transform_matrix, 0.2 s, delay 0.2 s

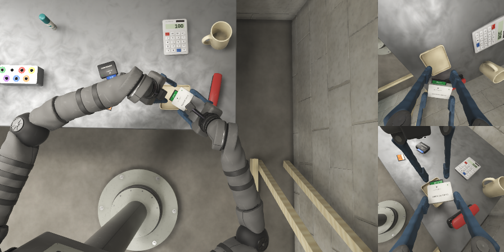R 644 -151 132, 36 54 -76, 93 -25 26, 68. L 663 -63 123, 21 -22 -95, 93 -24 26, 50. Camera 489 -200 1102, 8 2 -100, 31 -95 0
right matrix: 0.049 0.933 0.356 0.644 0.801 -0.250 0.544 -0.151 0.597 0.259 -0.760 0.132; gripper: 0.068
left matrix: 0.288 0.934 0.210 0.663 0.944 -0.240 -0.224 -0.063 -0.159 0.263 -0.952 0.123; gripper: 0.050

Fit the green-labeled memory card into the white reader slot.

right matrix: 0.049 0.933 0.357 0.644 0.801 -0.250 0.544 -0.151 0.597 0.259 -0.759 0.132; gripper: 0.059
left matrix: 0.288 0.934 0.210 0.658 0.944 -0.241 -0.224 -0.077 -0.159 0.263 -0.952 0.125; gripper: 0.039
